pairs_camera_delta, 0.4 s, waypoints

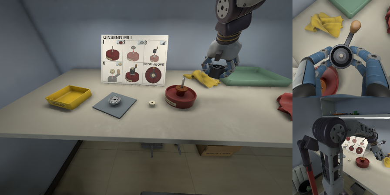R 319 -122 441, 36 47 80, 71 42 -56, 40, tips 19 -28 146, 18 28 146, -18 28 146, -18 -28 146. Camera 317, 0 -80 -60

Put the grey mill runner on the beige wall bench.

position x=+19 y=+72 z=+56 rotation rx=+0.2 ry=+6.1 rz=+3.7 grip=-15 thumb thumb_x=+0 thumb_y=+20 thumb_z=-7 index index_x=+0 index_y=-31 index_z=-12 middle middle_x=+0 middle_y=-32 middle_z=-12 ring ring_x=+0 ring_y=+32 ring_z=-12
